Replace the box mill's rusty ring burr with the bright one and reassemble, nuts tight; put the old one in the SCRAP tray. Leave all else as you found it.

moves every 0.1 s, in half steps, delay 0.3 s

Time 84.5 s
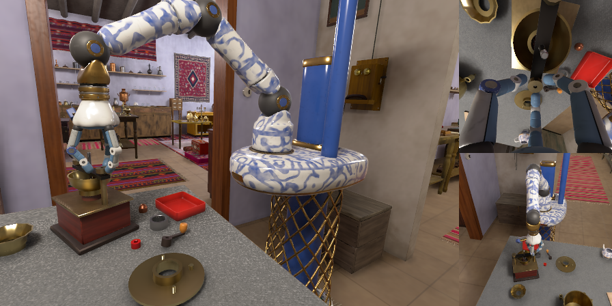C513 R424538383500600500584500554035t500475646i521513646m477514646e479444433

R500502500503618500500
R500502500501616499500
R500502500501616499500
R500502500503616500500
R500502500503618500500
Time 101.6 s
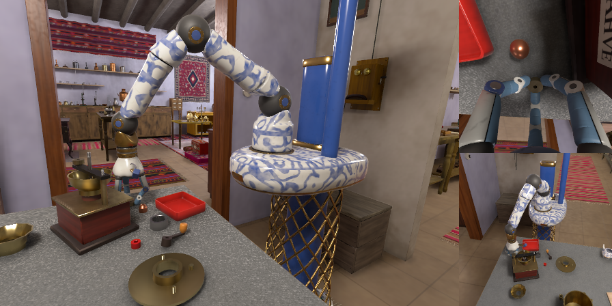C513 R420580430500600500401500489023t500481646i517509647m482510647e472456427

Rt500493500i507504500m494504500
hold
hold
Rt500499500
hold
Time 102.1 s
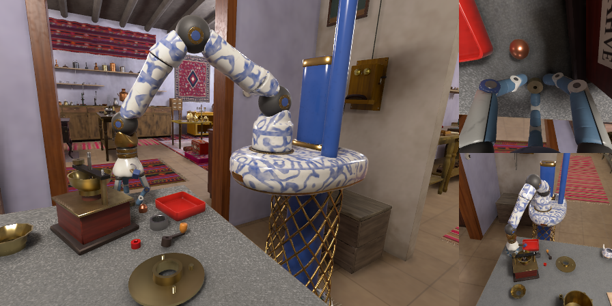C513 R420580430500600500401500489037t500473646i523513646m477513647e472456427

hold
R500484500
R500464500500504500500t500502500i498499500m502499500
R500446500500522500500i496498499m504498499
R499432499500544500500t500507498i490494496m510494496
R498426496501574499500t500501500i498499500m502499500
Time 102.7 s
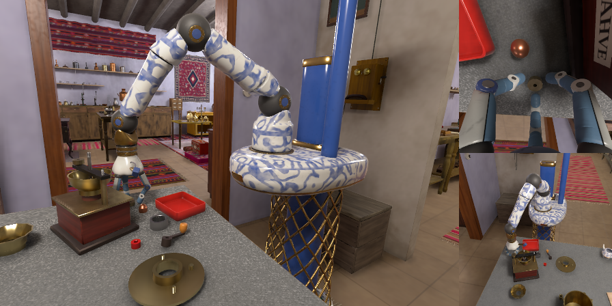C513 R420576430500600500400500490040t500472646i524514647m476514647e474454427

R497426494501596499500t500499501i503501501m498501501
R494426492501606499500
R492426490501608499500
R488426486501610499500
R486430482501608499500e528500466
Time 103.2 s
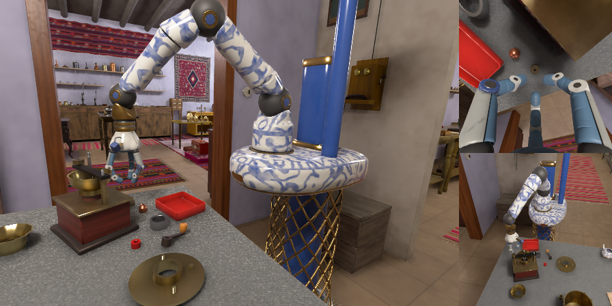C513 R420556429500600500419500558034t500474646i522512646m479512646e484445422

R481434477501608499500
R476438467503608497500
R468448460503608497500
R462462452501608499500
R458476442501610499500
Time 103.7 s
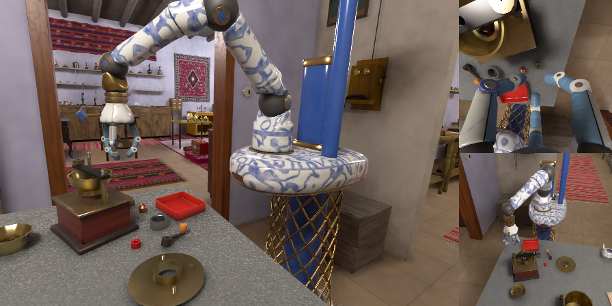C513 R416536423500600500508500600035t500474647i523512646m478513646e491445414

R455488440501608499500
R453498438501604499500
R455504443500594500500
R470516459500562500500
R482524475500532500500
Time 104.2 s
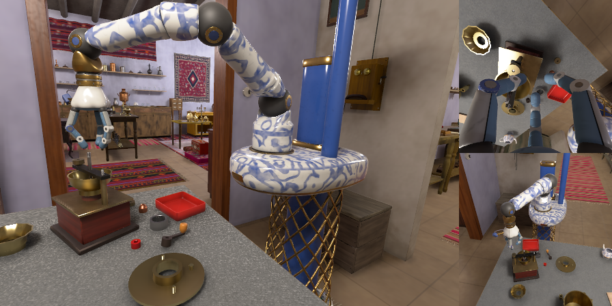C513 R404529407500600500589500546035t500474647i523512646m478513646e485458407

R491520489499512501500
R497514497e500508494
Re500504494
hold
R500502503
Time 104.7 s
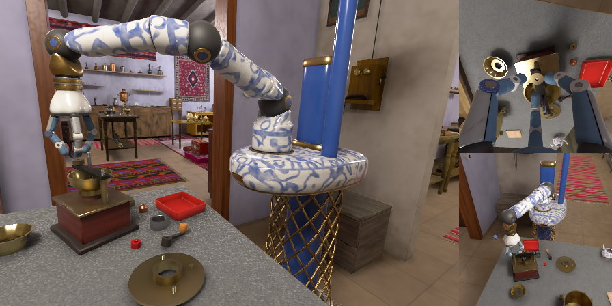C513 R399533401500600500599500517035t500474647i523512646m478513646e480466406

hold
hold
hold
R503512503
R505522507t500503500i498500500m502499500
R502526504t500505500i496498500m503498500
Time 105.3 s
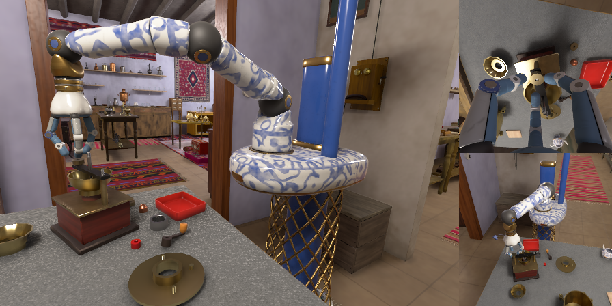C513 R399533401500600500599500517035t500474647i523512646m478513646e480466406

R501524501t500505500m503498500
R500516500t500505500i496498500m504498500
Rt500505500i496498500m504498500
Rt500500499m504498500
Rt500499499i496498500m499500500
